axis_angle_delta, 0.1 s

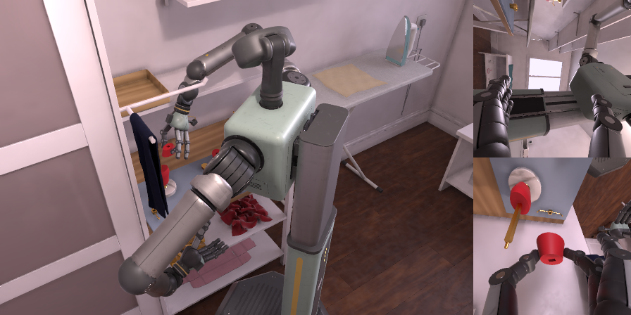R 491 -53 1026, 15 53 -84, -96 28 1, 33, tips 0 -27 145, 23 78 145, 0 24 146, -23 79 144. L 195 139 865, -32 -90 30, 19 25 95, 126, tips 0 76 145, 23 -74 147, 0 -74 147, -23 -74 147. Base. Camera -319 948 2004, 35 -69 -63, -90 -44 -2

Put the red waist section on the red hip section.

right position: 4.1 -1.0 1.9; rotation: -0.01 0.01 -1.00 6.0; gripper: 1.8; thumb: 0.0 1.6 -0.5; index: 0.0 0.0 0.0; middle: 0.0 -2.4 -0.9; ring: 0.0 0.0 0.0
left position: 0.0 0.0 0.0; rotation: -0.10 -0.99 0.11 0.1; thumb: 0.0 0.0 0.0
base: 0.0 0.0 0.0
